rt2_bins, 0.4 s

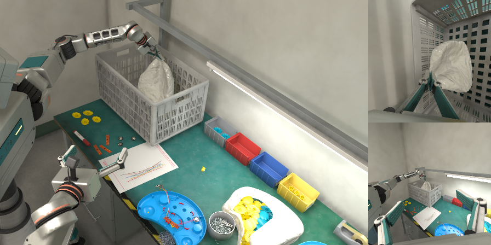R 480 -118 610, 12 98 -13, 98 -9 20, 144. L 537 873 342, 51 41 -76, -67 -36 -65, 0. Camera 710 -816 1346, 0 76 -65, 99 8 9

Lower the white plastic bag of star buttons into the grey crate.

0 128 128 128 128 128 128 0 117 110 91 114 141 122 255
